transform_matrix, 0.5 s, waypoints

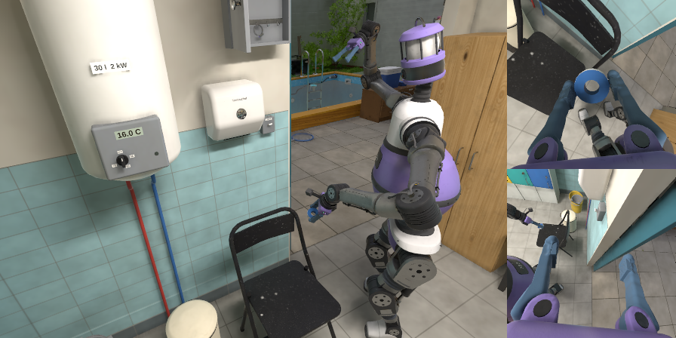R 381 -282 1454, 62 48 -63, 58 -82 -5, 100. L 427 287 876, 48 -37 -80, 4 -89 45, 52. Camera 318 1326 1622, 30 -84 -45, -95 -31 -6
right matrix: 0.534 0.576 0.619 0.381 0.329 -0.816 0.475 -0.282 0.779 -0.050 -0.625 1.454; gripper: 0.100
left matrix: 0.878 0.045 0.477 0.427 0.248 -0.894 -0.372 0.287 0.410 0.445 -0.796 0.876; gripper: 0.052

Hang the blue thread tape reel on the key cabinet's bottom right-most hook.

left matrix: 0.802 0.090 0.591 0.473 0.446 -0.748 -0.492 0.225 0.398 0.658 -0.639 1.058; gripper: 0.046
